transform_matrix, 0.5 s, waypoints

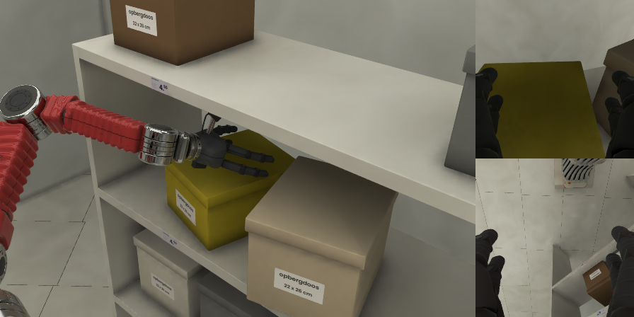R 306 -243 233, 0 0 -100, 0 100 0, 126, tips 18 -74 147, 18 74 147, -18 74 147, -18 -74 147. L 549 533 204, 80 49 -34, 50 -86 -7, 126, tips 18 74 147, 18 -74 147, -18 -74 147, -18 74 147. Camera 475 -513 792, 4 86 -50, 100 -4 1
right matrix: -1.000 0.003 0.001 0.306 0.003 1.000 0.001 -0.243 -0.001 0.001 -1.000 0.233; gripper: 0.126; thumb: 0.018 -0.074 0.147; index: 0.018 0.074 0.147; middle: -0.018 0.074 0.147; ring: -0.018 -0.074 0.147
left matrix: 0.329 0.503 0.799 0.549 0.120 -0.862 0.493 0.533 0.937 -0.066 -0.344 0.204; gripper: 0.126; thumb: 0.018 0.074 0.147; index: 0.018 -0.074 0.147; middle: -0.018 -0.074 0.147; ring: -0.018 0.074 0.147

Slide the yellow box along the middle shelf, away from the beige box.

right matrix: -1.000 0.003 0.002 0.306 0.003 1.000 0.002 -0.243 -0.002 0.002 -1.000 0.233
left matrix: 0.343 0.499 0.796 0.544 0.122 -0.864 0.489 0.539 0.931 -0.070 -0.358 0.161
